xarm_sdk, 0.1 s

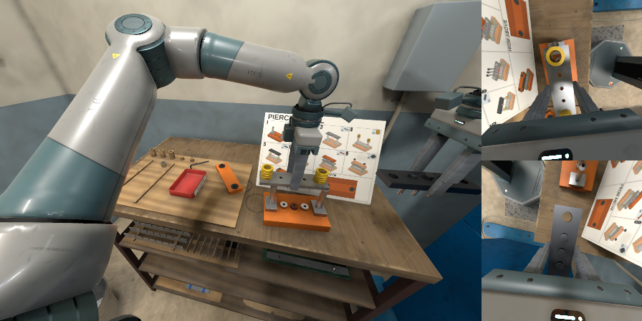R 590 -282 197, 0 0 -100, 97 25 0, 56. L 535 24 159, 0 0 -100, -97 -26 0, 56. Base. Head 22 33. Camera 141 32 463, 77 31 -56, 37 -93 0
right.set_servo_cartesian([590.3, -281.6, 196.7, -180.0, -0.1, 104.6])
right.set_gripper_position(372)
left.set_servo_cartesian([534.8, 24.5, 159.0, -179.9, -0.1, -75.1])
left.set_gripper_position(372)
base.move(0.0, 0.0, 0.0)
head.move(21.5, 33.4)

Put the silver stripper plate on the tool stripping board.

right.set_servo_cartesian([589.2, -280.4, 201.9, -180.1, 0.0, 104.6])
right.set_gripper_position(303)
left.set_servo_cartesian([510.2, 85.0, 162.3, -179.9, 0.0, -75.1])
left.set_gripper_position(305)
head.move(21.3, 33.5)
